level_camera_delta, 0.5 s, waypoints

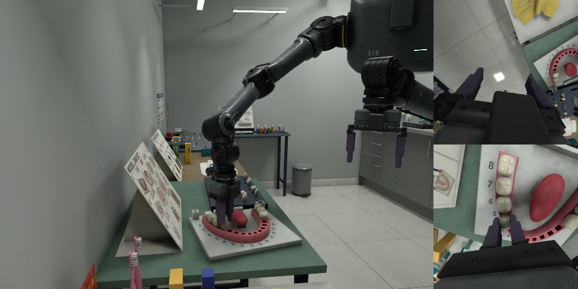R 22 389 845, 0 100 0, 73 0 68, 22. L 385 168 695, 0 100 0, -86 0 51, 94. Base. Camera 467, 0 18 98, 100 1 0

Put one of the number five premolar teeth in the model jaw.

R500521500500500500478 L500500500
